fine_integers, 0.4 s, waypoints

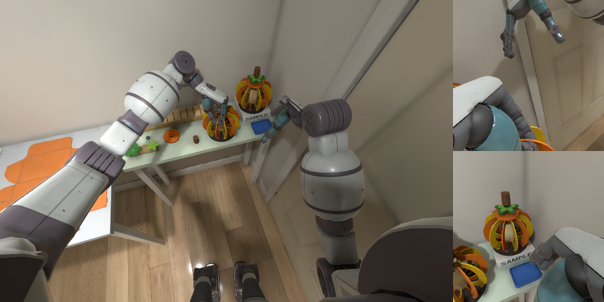R 537 -196 212, 12 46 -88, 88 -46 -12, 119, tips 21 -14 152, 30 130 154, 6 130 155. L 639 1 132, -34 -4 -94, 9 99 -7, 0, tips 22 -49 152, 25 -66 154, 9 -56 79. Base. Camera 115 -4 758, 51 -3 -86, -6 -100 0
53705,-19582,21158,-23760,-13850,-4951,11900,2129,-1356,15191,2995,12958,15361,574,13025,15452,63881,78,13157,-1392,-27951,768,0,2202,-4893,15189,2488,-6606,15429,879,-5577,7893,0,0,0

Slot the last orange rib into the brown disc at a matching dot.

53709,-19588,21140,-23757,-13849,-4950,11900,2124,-1353,15192,2996,12954,15362,572,13022,15453,64172,-75,12425,-1368,-27691,757,0,2402,-5993,14889,2688,-5406,15029,880,-5499,7948,74,103,9
